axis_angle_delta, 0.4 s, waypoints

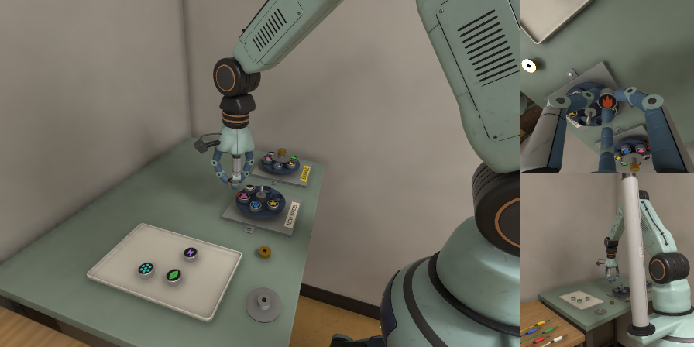R 472 -43 102, 1 1 -100, 64 -77 0, 24, tips 0 -20 146, 17 10 146, -17 10 146. Base. Camera 171 424 456, 38 -77 -51, -88 -47 7

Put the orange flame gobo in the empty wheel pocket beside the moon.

position: -4.6 -8.4 -1.8; rotation: 0.00 0.01 -1.00 49.8; gripper: 0.9; thumb: 0.0 1.1 -0.4; index: -1.4 -0.8 -0.7; middle: 1.3 -0.8 -0.7
base: 0.1 0.0 0.0
